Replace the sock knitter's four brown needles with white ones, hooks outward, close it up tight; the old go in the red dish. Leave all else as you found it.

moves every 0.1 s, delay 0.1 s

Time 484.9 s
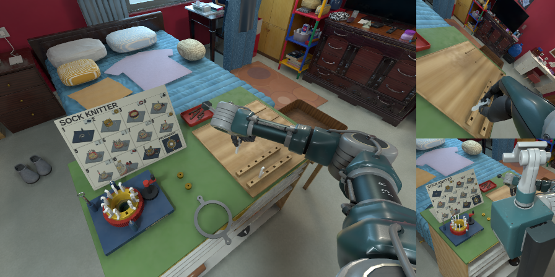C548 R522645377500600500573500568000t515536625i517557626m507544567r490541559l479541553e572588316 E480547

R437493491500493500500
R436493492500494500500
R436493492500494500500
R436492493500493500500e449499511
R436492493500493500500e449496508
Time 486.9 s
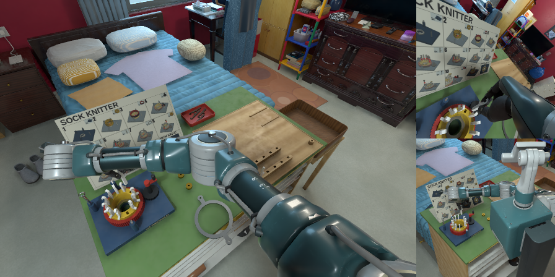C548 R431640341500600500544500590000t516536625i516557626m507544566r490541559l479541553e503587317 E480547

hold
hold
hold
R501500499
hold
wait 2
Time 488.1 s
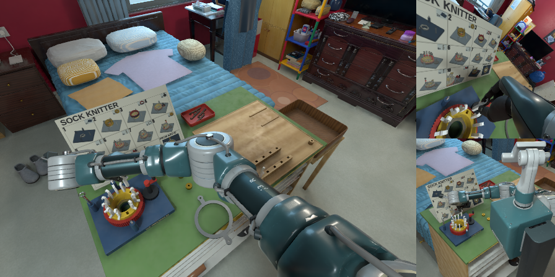C548 R431646341501600505541495591000t516536625i516557626m507544566r490541559l479541553e502588316 E480547

R500517499
R500514499t500508498i502491497m500501500
R500512499
R500508498
R500503499
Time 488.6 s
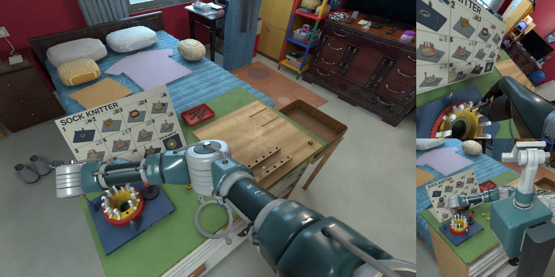C548 R430654341502600505541495591000t515536625i517556626m507544566r490541559l479541553e501592313 E480547

hold
hold
hold
R501500499499502500500
R501502500498505500500
R500503500498504500500
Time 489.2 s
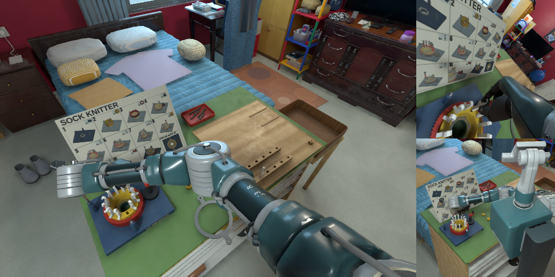C548 R431654342502600503544496590000t515536625i517556626m507544566r490541559l479541553e501593313 E480547

R500503499
R500502498
R500502498
R500502499
R500501499
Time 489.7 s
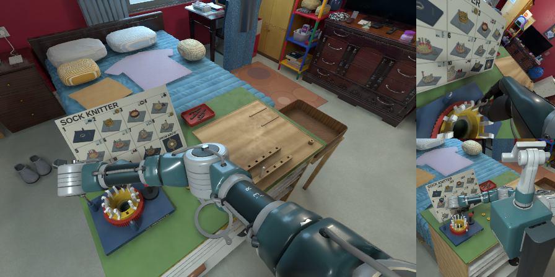C548 R431656342502600502545497589000t515536625i517556626m507544566r490541559l479541553e500593312 E480547

hold
hold
R500503499
R500507499
R500510499
R500510499t502509497i500492497e497501498
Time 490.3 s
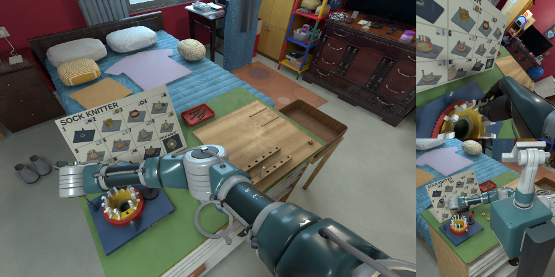C548 R431658342502600502545497589000t515536625i517556626m507544566r490541559l479541553e500594312 E480547

R500510499
R500509499
R501509499
R500509499
hold
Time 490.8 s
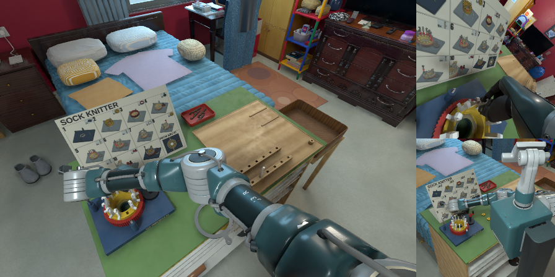C548 R431663342502600502545497589000t516536625i516556626m507545567r490541559l479541553e499596310 E480547

hold
R501500499
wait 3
Rt501506498i501494498
Rt500502500i500498500
Rt500499500i500501500
Rt500499500i500501500
Rt500498500i500502500
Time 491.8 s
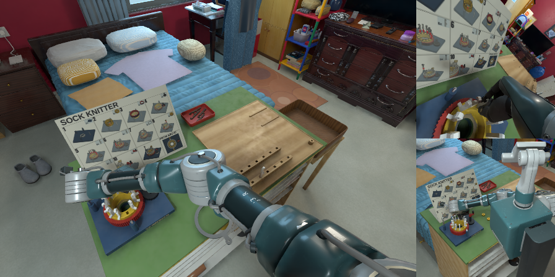C547 R431664342502600503545497589002t516534625i516557626m507545567r490541559l479541553e499596310 E480547

R500500499t500498500i499503500
Rt500495500i499506500m500500501r500500501l500500501
Rt500494499i499507499m500500502r500500502l500498503
Rt500496499l500499504
Rm500500502r500500502
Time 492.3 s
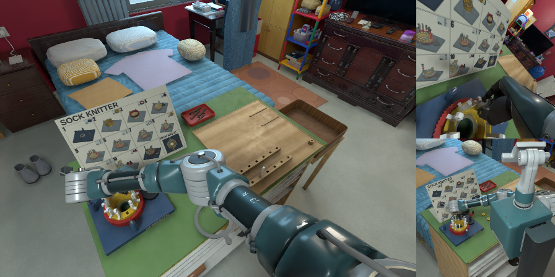C548 R431664342502600502545497589011t516528624i515564625m507545568r490541561l478540556e499596310 E480547

R500497499i500501500m500500502r500500502l501499503
R500487499t499501500r500500502
R500476499m500500502r500500502l500500502
R500472499m499500502r500500502l500500501
R500475499r500500502
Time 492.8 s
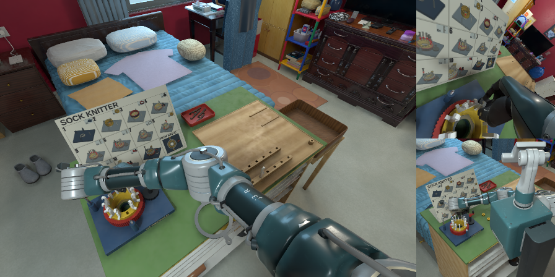C548 R431656342502600503545497589011t515529624i515565625m507544571r490541564l478539559e500593312 E480547

R500484499m500500502
Rm500500502r500499501
R501499499r500499501
hold
Rm500499501
hold
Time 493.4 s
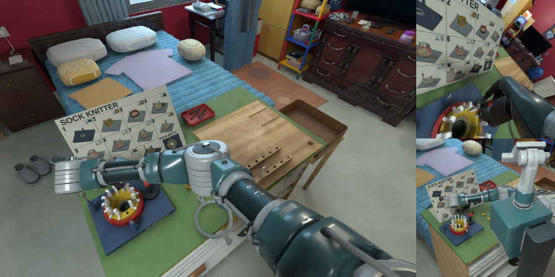C548 R431653342502600502545497589010t515529624i515565625m506543574r490540566l478539559e501592313 E480547

R501498499
R505486500500499500500e506491507
R513474502500496500500
R531476506500484500500
R549488508500471500500
R561498510500463500500e592487527
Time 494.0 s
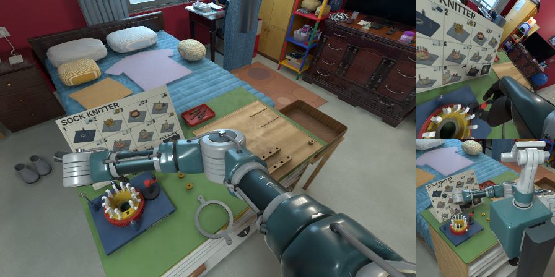C547 R442645344501600503526497596010t515529624i515565625m506543574r490540566l478539559e518588322 E480547

R563500510499460500500e596481518
R562502510499460500500e597479506
R561502509499461500500e595477495
R561503509500461500500e589476485
R561503510500460500500e582472478
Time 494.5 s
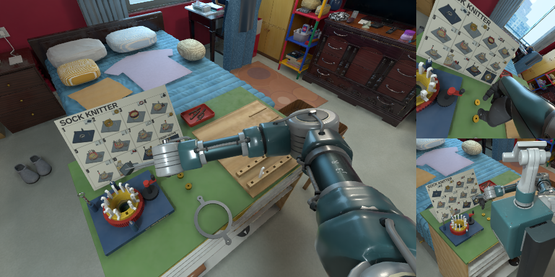C548 R472646349500600502460498591010t515529624i515565625m506543574r490540566l478539559e564577324 E480547

R561503510499460499500
R559502510499462499500e556465475
R548501509499469500500e536467482
R536501508500477501500e522473488
R527501507500481501500e512480493
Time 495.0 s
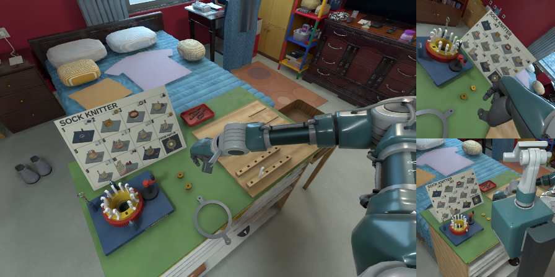C548 R498647353499600501416499554010t515529624i515565625m506543574r490540566l478539559e587562313 E480547

R527501506500483500500e510488493
R528500506500482499500e513496490
R529501504500481499500e516510486
R529501504500480500500e515519485
R530501504500480500500e512519487
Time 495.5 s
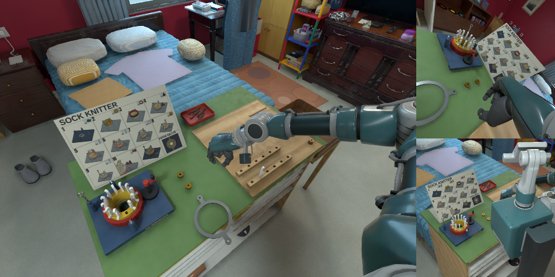C548 R513647356500600500403499526010t515529624i515565625m506543574r490540566l478539559e594562308 E480547

R537501506500475499500e508520489
R549502508500468499500
R558503509500462500500
R561503510500460500500
R557506509500463499500
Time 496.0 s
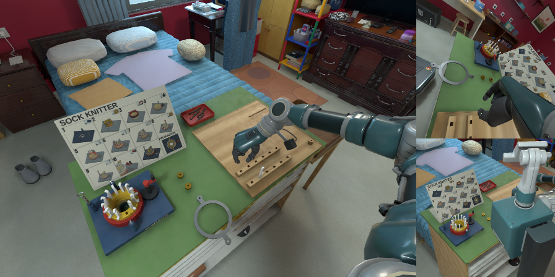C548 R537649361499600500404499471010t515529624i515565625m506543574r490540566l478539559e595570305 E480547

R551511508500467499500
R536519505500477499500
R517524502
R504520499501497498500e489507508
R500510498501499498500
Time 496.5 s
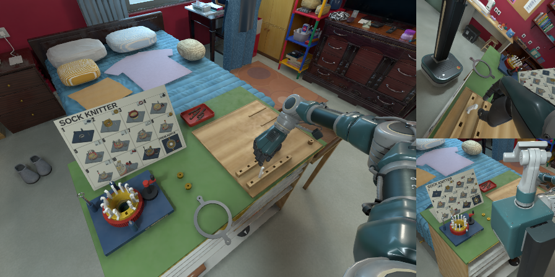C548 R553658363499600499418499442010t515529624i515565625m506543574r490540566l478539559e589575310 E480547

R500501499
hold
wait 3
R498499499
hold
hold
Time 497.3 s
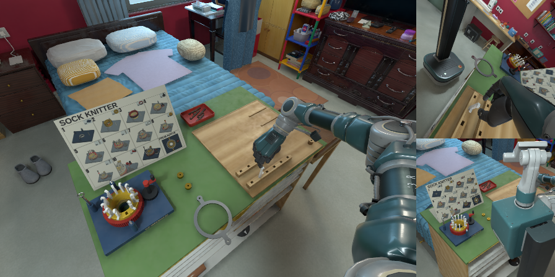C548 R553658363500600500419500442010t515529624i515565625m506543574r490540566l478539559e588575310 E480547

R499498498
hold
hold
R499507496
R498515494
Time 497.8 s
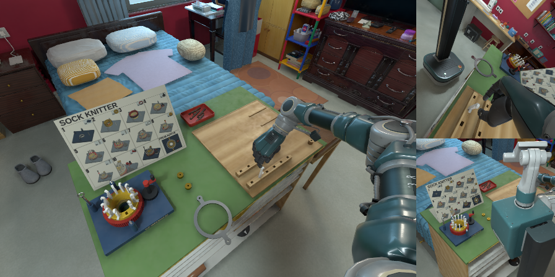C548 R553658363500600500419500442010t515529624i515565625m506543574r490540566l478539559e588574310 E480547

R498520495
R499519497
R500519498500501500500
R499517498
R499510499
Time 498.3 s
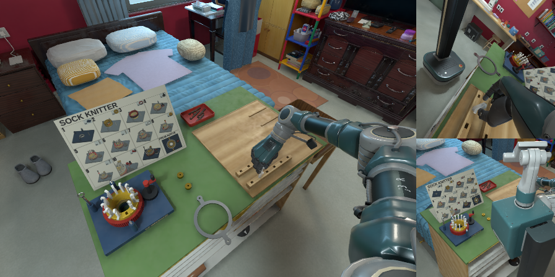C548 R552668362500600500418500442010t515529624i515565625m506543574r490540566l478539559e585580311 E480547

R499503499
hold
hold
hold
Rt500504500i500495500
hold
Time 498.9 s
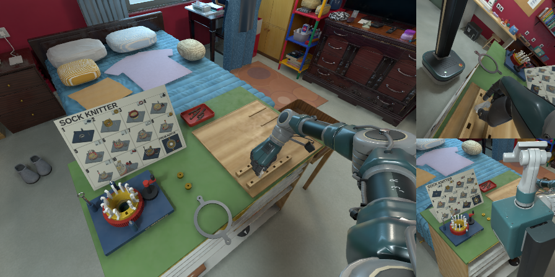C548 R552670362500600500418500443010t515529624i515565625m506543574r490540566l478539559e584581311 E480547

Rt500504500i500495500
Rt500504500i501495500
Rt500504500i501495500
Rt500504500i501495500
Rt500501500i500497500
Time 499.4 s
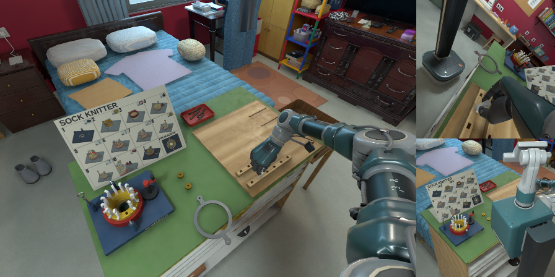C548 R552670362500600500418500443001t515535624i516558626m506543574r490540566l478539559e584581311 E480547

Rt501504498i501495498m500500499r500500499
Rt501505498i501494497m500500497r500500497l501500497
Rt501508498i501493498
Rm500500497r500500497
Rm500500497r500500497l500500498
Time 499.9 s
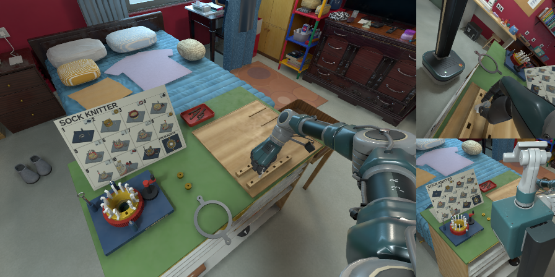C548 R552670362500600500418500443000t515535624i516556626m506543571r490540563l479539557e584581311 E480547

Rm500500497l500501498
hold
Rm500500497r500501498l500501498
R500498499
R500492499
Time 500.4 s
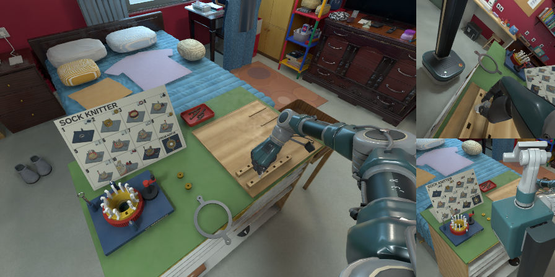C548 R552670362500600500418500443000t515536624i516556626m506543567r490540560l478540554e584581311 E480547

R500484498
R499479498
R500478498
R499478499
R500479499
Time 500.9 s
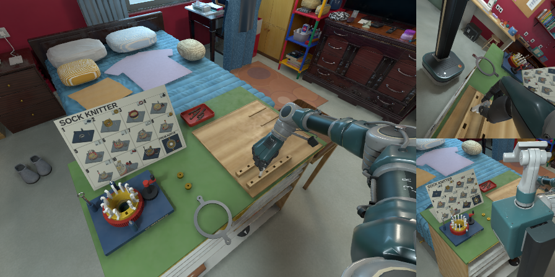C548 R552661362500600500418500443000t515536624i516556626m506544566r490541559l478540554e589576310 E480547

R499485499
Re499496502
hold
hold
hold
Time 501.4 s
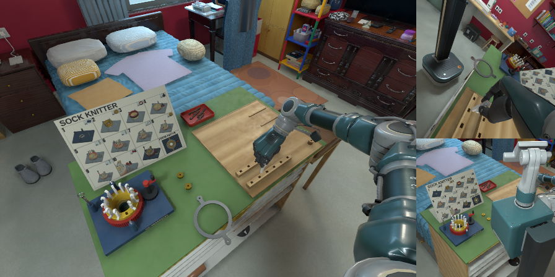C548 R552658362500600500418500443000t515536624i516556626m506544566r490541559l478540554e590574309 E480547

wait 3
R500499498
hold
hold
R499499498
hold
R497492497
R493478496
R480470492500505500500
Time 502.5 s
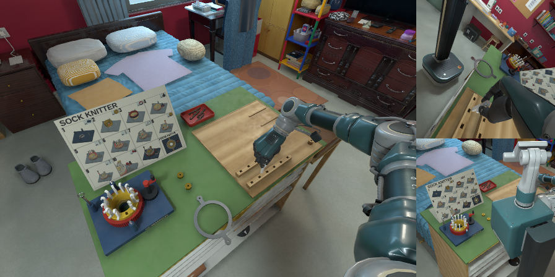C548 R552656362500600500418500443000t515536624i516556626m506544566r490541559l478540554e591573308 E480547

R462474486500513501500
R448483481500520501500e512491491
R442489479500522501500e508493494
R441491479500523501500e505495496
R440493479499523501500e501499499
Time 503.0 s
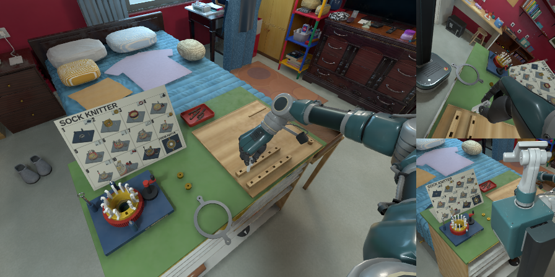C548 R531646355500600500406500466000t515536624i516556626m506544566r490541559l478540554e596568305 E480547

R440492479500523502500e497496504
R439492479500523502500e493496508
R441492479501522502500
R444492479500521501500
R447493480500520501500
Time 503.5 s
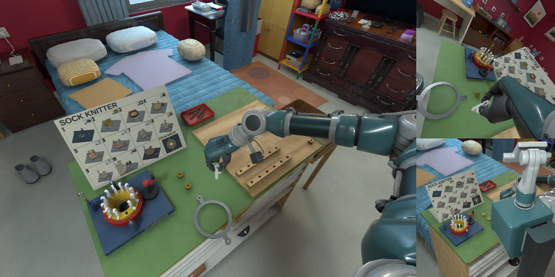C548 R501642345498600501400498504000t515536624i516556626m506544566r490541559l478540554e592566310 E480547

R448493481500520501500e478512515
R448493481500520501500e475525513
R446493480501521501500e469531514
R443492480501523501500e458528518
R440492479501523501500e448527519
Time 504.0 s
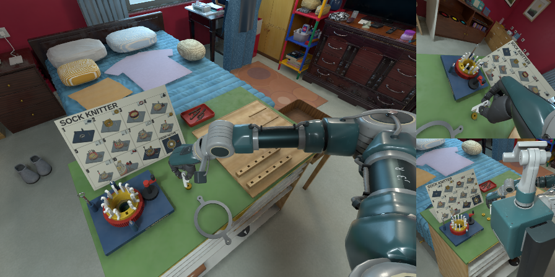C548 R475639336498600501407497538000t515536624i516556626m506544566r490541559l478540554e576576318 E480547

R439492479501523501500e439525518
R440493479501523501500
R441493479501523501500
R443493479501523500500
R447496480501521500500e427514498
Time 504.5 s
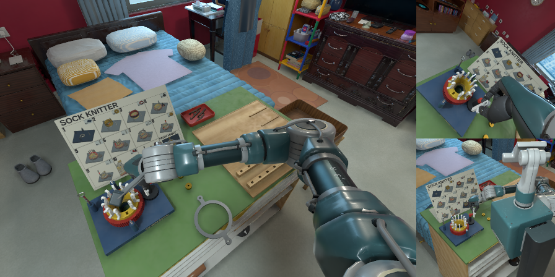C548 R446636327497600503429496571000t515536624i516556626m506544566r490541559l478540554e543589324 E480547

R461506485501514500500e449510495
R478516492501507500500
R493515497
hold
hold
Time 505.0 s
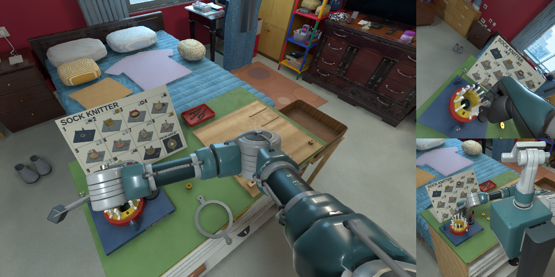C548 R432640322498600505443495582000t515536624i516556626m506544566r490541559l478540554e528593322 E480547

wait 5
R499500499
hold
hold
R500500499
hold
R499503498500499500500
R498510497501497500500
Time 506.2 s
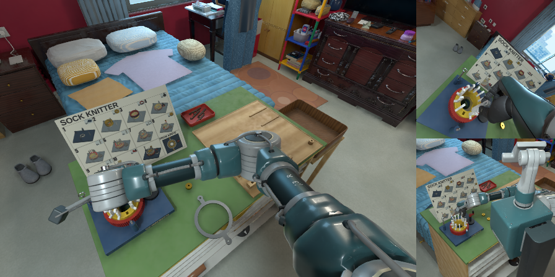C548 R432640322498600505442495582000t515536624i516556626m506544566r490541559l478540554e528593322 E480547

R498517497502497500500
R499520497
R499520498
R499519499
R500518499
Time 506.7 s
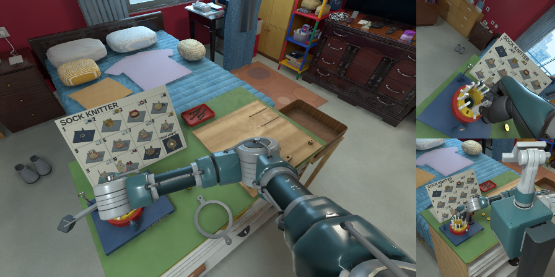C548 R432649322498600506440494580000t515536624i516556626m506544566r490541559l478540554e529597320 E480547

R500515499
R500511499t500506498i501493497m500501500r500501499e500502499
R499505498
R499501499
hold
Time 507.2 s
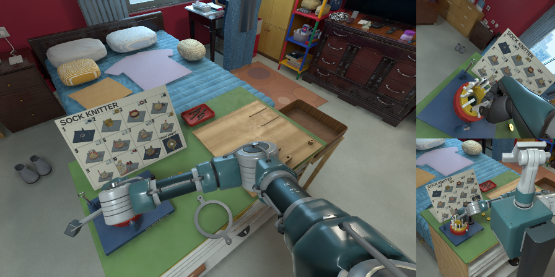C548 R432654322498600506440494580000t515535624i516556625m506544566r490541559l478540554e529599319 E480547

hold
R499501499498501498500
R498502499497502497500
R498503499497501497500
R499503498
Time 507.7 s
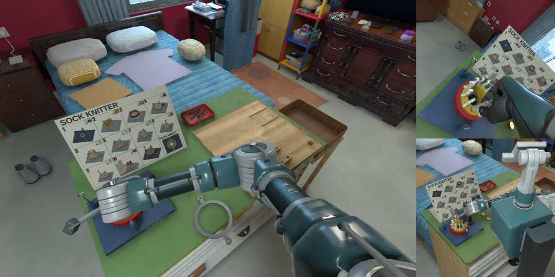C548 R432655322500600503441497581000t514535624i516556625m506545566r490542559l478540554e528599319 E480547

R500503499
R500503499
hold
hold
hold
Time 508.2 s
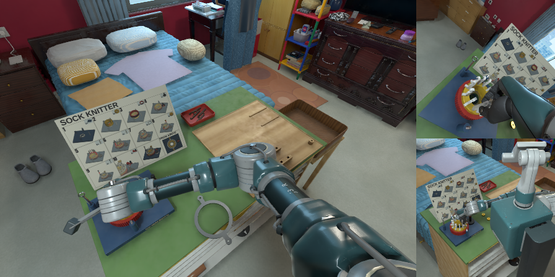C548 R432656322501600503441499581000t514535624i516556625m506545566r490542559l478540554e527599318 E480547

R499504499
R499507499
R500510498
R500509498
R500510499
R499510499
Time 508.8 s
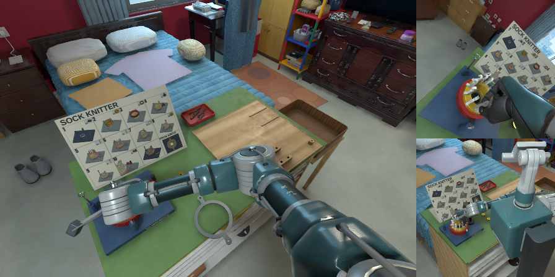C548 R432660322501600503441499581000t514535624i516556625m506545566r490542559l478540554e527601317 E480547

R499510499
R499509498
R500506499
hold
Rt502507499i501494499
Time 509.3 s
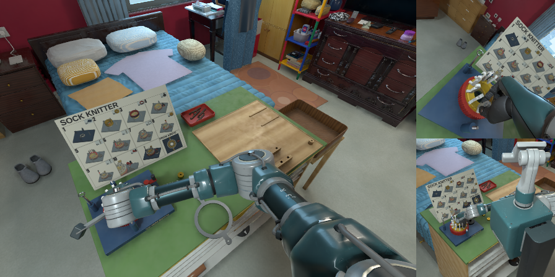C547 R432664322501600503441499581000t514535624i516556625m506545566r490542559l478540554e527603316 E480547

hold
hold
Rt500503499i500497499
Rt500500499i500500499
Rt500499499i500501499
Rt500498500i500502500
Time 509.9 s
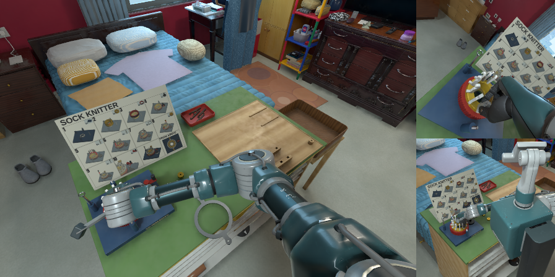C547 R432664322501600503441498581001t515535625i516556626m506544566r490542559l478540554e527603316 E480547

Rt500498500i500503500
Rt500497500i499503500
Rt500495500i499507500m500500502r500500502l500500502
Rt500496500r500498503
Rm500500502r500497504
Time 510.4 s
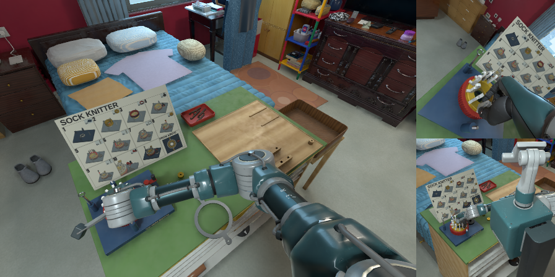C548 R432664322501600503441499581006t514531624i516560625m506545567r490542559l478540554e527603316 E480547

Rm500500502r500498503l500500502
R499493499m500500502r500500502e498495503
R499482499m500500502r500500502l500500502e499490506
R499473499m500500502r500500502e499487508
R500472498m500500502r500500502l500500502
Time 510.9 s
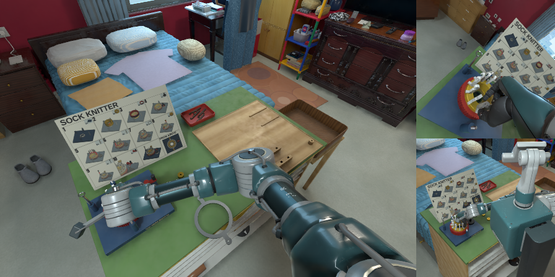C548 R432660322501600503441498581011t514529624i515565626m507544570r490539564l478540557e527600318 E480547

R500479498m500500502r500501502l501499502
R500489499m500500502
hold
hold
Rm500499501
